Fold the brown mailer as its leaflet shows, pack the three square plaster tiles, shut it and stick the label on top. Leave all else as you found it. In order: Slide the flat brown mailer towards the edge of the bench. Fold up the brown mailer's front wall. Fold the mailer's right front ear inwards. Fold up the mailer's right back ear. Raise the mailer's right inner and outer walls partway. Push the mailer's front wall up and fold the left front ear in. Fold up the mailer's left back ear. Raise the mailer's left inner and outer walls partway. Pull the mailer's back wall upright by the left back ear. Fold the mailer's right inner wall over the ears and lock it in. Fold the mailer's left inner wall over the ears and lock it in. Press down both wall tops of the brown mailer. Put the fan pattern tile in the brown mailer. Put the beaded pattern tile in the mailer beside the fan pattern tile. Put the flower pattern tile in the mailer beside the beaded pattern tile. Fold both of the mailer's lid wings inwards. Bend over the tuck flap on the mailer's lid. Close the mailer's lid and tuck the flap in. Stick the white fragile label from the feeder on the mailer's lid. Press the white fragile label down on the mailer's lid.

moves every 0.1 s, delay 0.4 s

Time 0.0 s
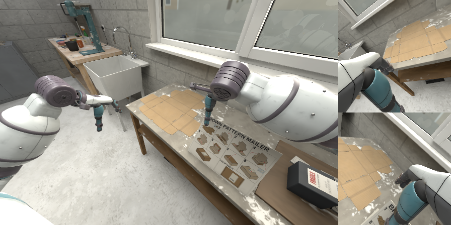C542 R548595359500600500535500594119t521487652i530630654m506630655e633568272 L423608359500600500465500406119t521513652i530370654m506370654e353613259 E521542

hold
E491500
E468501
E434503
E400505
E373506
E360506
E361506
E378505
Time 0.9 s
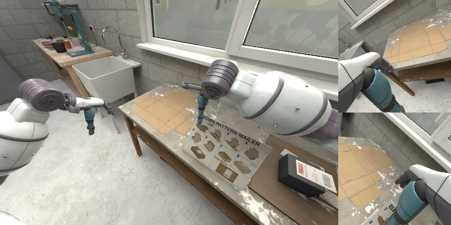C542 R528595365500600500521500598119t521487652i530630654m506630655e625568291 L405608346500600500480500402119t521513652i530370654m506370654e350613236 E512542

E407504
E444503
hold
hold
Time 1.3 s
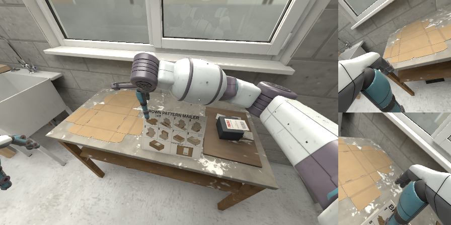C543 R451595358500600500465500594119t521487652i530630654m506630655e573567349 L357607276500600500536500407119t521513652i530370654m506370654e370613155 E480543

hold
hold
hold
hold
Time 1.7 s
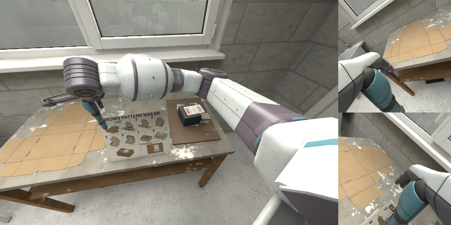C544 R421595342500600500443500582119t521487652i530630654m506630655e541567363 L350607239500600500558500418119t521513652i530370654m506370654e393612125 E465544

R500487500
R500473500
R500465500
R500470500
R500480500e496487502
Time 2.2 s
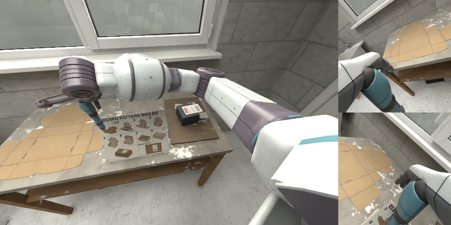C544 R420593341500600500442500582119t521487652i530630654m506630655e540566363 L350607238500600500558500419119t521513652i530370654m506370654e394612124 E465544

R500493500
hold
hold
hold
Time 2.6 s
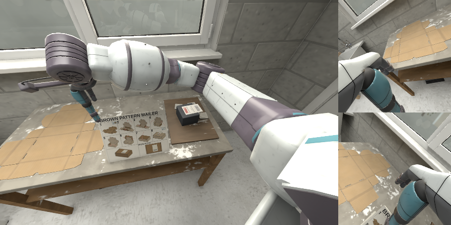C544 R420581341499600500442500582119t521487652i530630654m506630655e538560364 L350607238500600500558500419119t521513652i530370654m506370654e394612124 E465544

B500501500
B500503499
B499505498
B499507497
B499509497
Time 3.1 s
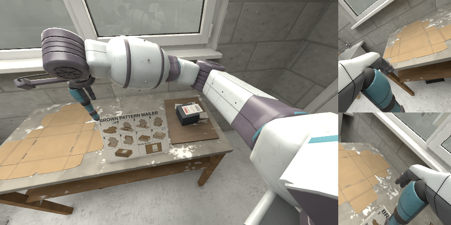C544 R420580341500600500442500582119t521487652i530630654m506630655e538560364 L350607238500600500558500419119t521513652i530370654m506370654e394612124 E465544

B499511496
B498513496
B498515495
B498517494
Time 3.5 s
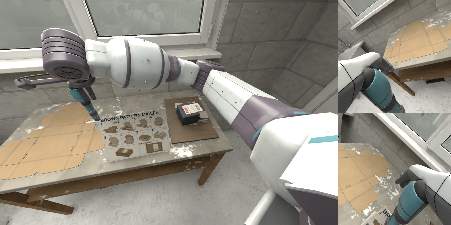C544 R420580341500600500442500582119t521487652i530630654m506630655e537560364 L350607238500600500558500419119t521513652i530370654m506370654e394612124 E465544

B498519493
B498521493
B497523492
B497525492
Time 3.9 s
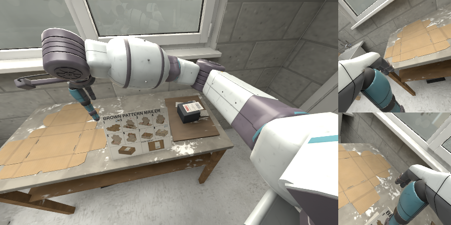C544 R420580341500600500442500582119t521487652i530630654m506630655e538560364 L350607238500600500558500419119t521513652i530370654m506370654e394612124 E465544

B497527491
B497528491
B496529490
B496531489
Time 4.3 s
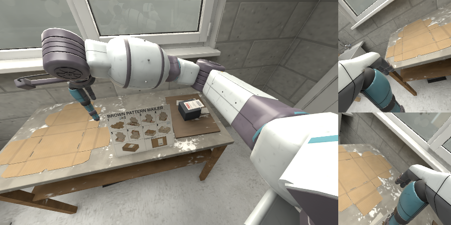C544 R420581341500600500442500582119t521487652i530630654m506630655e538560364 L350607238500600500558500419119t521513652i530370654m506370654e394612124 E465544

B496532488
B497534488
B496535488
B496536488
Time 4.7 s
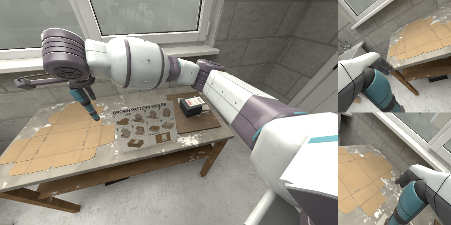C544 R420581341500600500442500582119t521487652i530630654m506630655e538560364 L350607238500600500558500419119t521513652i530370654m506370654e394612124 E465544

B496537487
B496539487
B495540486
B495540486
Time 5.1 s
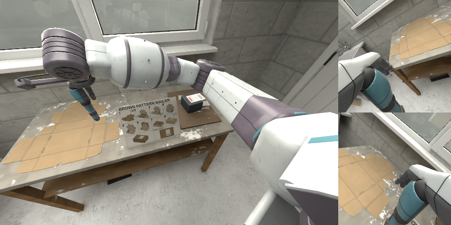C544 R420581341500600500442500582119t521487652i530630654m506630655e538560364 L350607238500600500558500419119t521513652i530370654m506370654e394612124 E465544

B496540486
B496541486
B495542486
B495543485
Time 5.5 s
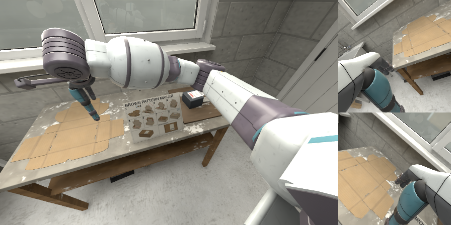C544 R420581341500600500442500582119t521487652i530630654m506630655e538560365 L350607238500600500558500419119t521513652i530370654m506370654e394612124 E465544

B495543485
B495543485
B495543486
B496543486
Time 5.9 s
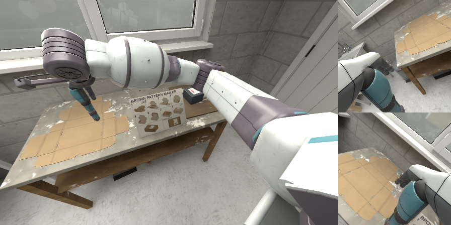C544 R420581341500600500442500582119t521487652i530630654m506630655e538560364 L350607238500600500558500419119t521513652i530370654m506370654e394612124 E465544

B496543485
B495543485
B495542485
B495542486
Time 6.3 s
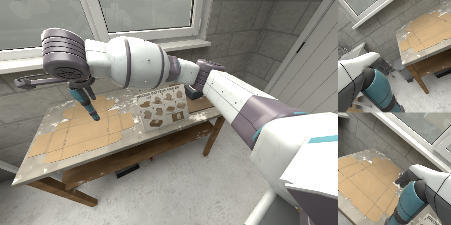C544 R420580341500600500442500582119t521487652i530630654m506630655e538560364 L350607238500600500558500419119t521513652i530370654m506370654e394612124 E465544

B495542486
B496541486
B496540486
B496539486
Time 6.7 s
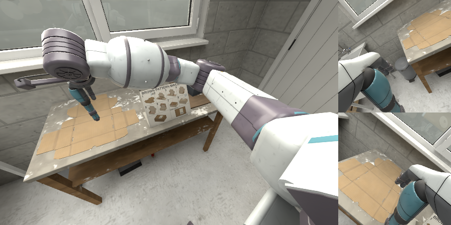C544 R420580341500600500442500582119t521487652i530630654m506630655e538560365 L350607238500600500558500419119t521513652i530370654m506370654e394612124 E465544

B495539487
B496538487
B496537487
B496535488
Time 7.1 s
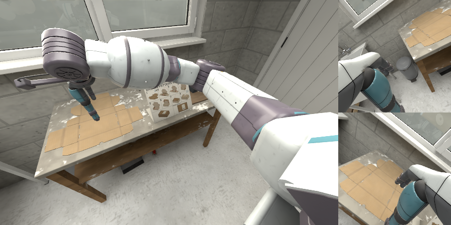C544 R420581341500600500442500582119t521487652i530630654m506630655e538560364 L350607238500600500558500419119t521513652i530370654m506370654e394612124 E465544

B496534488
B496532489
B496531489
B497530490
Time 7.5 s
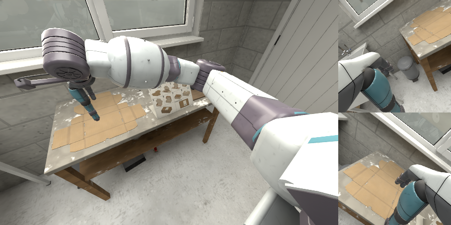C544 R420581341500600500442500582119t521487652i530630654m506630655e538560365 L350607238500600500558500419119t521513652i530370654m506370654e394612124 E465544

B497529490
B497527491
B497525492
B497523492
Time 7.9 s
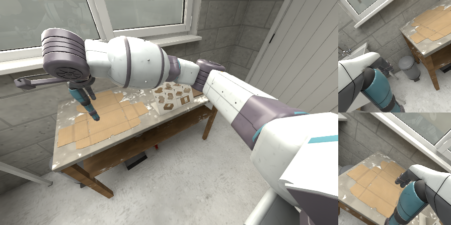C544 R420580341500600500442500582119t521487652i530630654m506630655e538560365 L350607238500600500558500419119t521513652i530370654m506370654e394612124 E465544

B497521492
B498519493
B498518494
B498516495
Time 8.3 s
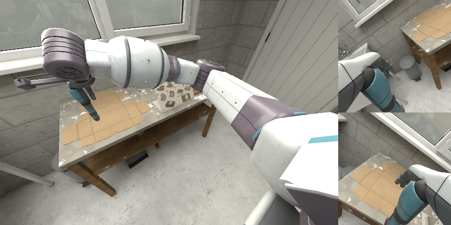C544 R420581341500600500442500582119t521487652i530630654m506630655e538560365 L350607238500600500558500419119t521513652i530370654m506370654e394612124 E465544

B498514495
B499511496
B499509497
B499507498
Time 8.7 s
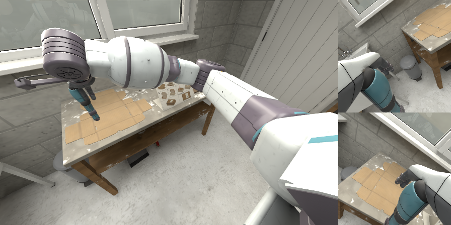C544 R420581341500600500442500582119t521487652i530630654m506630655e538560364 L350607238500600500558500419119t521513652i530370654m506370654e394612124 E465544

B499506498
hold
hold
hold
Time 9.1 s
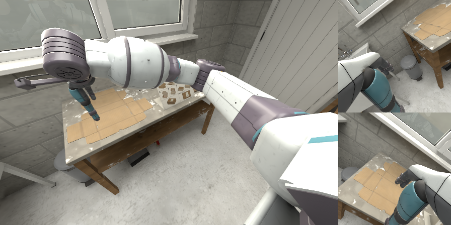C544 R420581341500600500442500582119t521487652i530630654m506630655e538560364 L350607238500600500558500419119t521513652i530370654m506370654e394612124 E465544

hold
E510499
E535499
E569498
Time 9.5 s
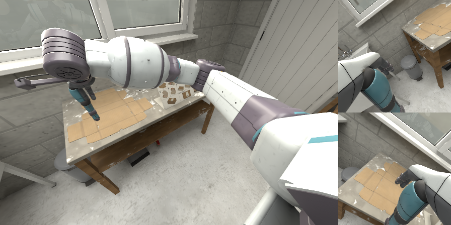C544 R420581341500600500442500582119t521487652i530630654m506630655e538560365 L350607238500600500558500419119t521513652i530370654m506370654e394612124 E465544

E598497
E612497
E605497
E578498
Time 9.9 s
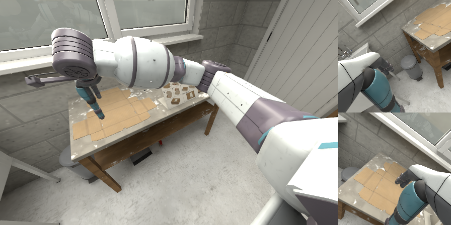C544 R433581349500600500451500587119t521487652i530630654m506630655e552560360 L352607255500600500549500413119t521513652i530370654m506370654e383612136 E471544

hold
hold
hold
hold
